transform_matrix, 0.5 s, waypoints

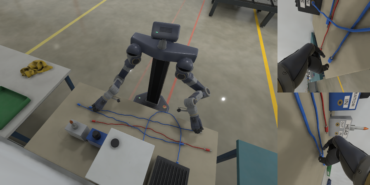R 532 -370 21, 11 -73 -67, 99 15 0, 15, tips 15 25 125, 15 68 125, 6 43 74, -10 40 66, -22 39 60. L 399 463 41, -9 63 -77, -99 -14 0, 15, tips 15 -26 124, 15 -68 125, 7 -44 74, -10 -40 66, -21 -39 60. Base. Camera 945 148 1058, -55 -19 -81, -37 93 4
right matrix: -0.104 0.988 0.113 0.532 0.665 0.153 -0.731 -0.370 -0.739 -0.001 -0.673 0.021; gripper: 0.015; thumb: 0.015 0.025 0.125; index: 0.015 0.068 0.125; middle: 0.006 0.043 0.074; ring: -0.010 0.040 0.066; little: -0.022 0.039 0.060
left matrix: 0.108 -0.990 -0.092 0.399 -0.761 -0.142 0.633 0.463 -0.640 0.002 -0.768 0.041; gripper: 0.015; thumb: 0.015 -0.026 0.124; index: 0.015 -0.068 0.125; middle: 0.007 -0.044 0.074; ring: -0.010 -0.040 0.066; little: -0.021 -0.039 0.060
base: 0.000 0.000 0.000

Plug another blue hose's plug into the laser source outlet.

right matrix: -0.100 0.988 0.116 0.535 0.662 0.153 -0.734 -0.389 -0.743 0.003 -0.669 0.014; middle: 0.006 0.044 0.073; little: -0.021 0.039 0.059
left matrix: 0.099 -0.990 -0.103 0.399 -0.686 -0.143 0.713 0.464 -0.721 0.000 -0.693 0.021; index: 0.015 -0.067 0.125; middle: 0.006 -0.043 0.074; little: -0.021 -0.039 0.059
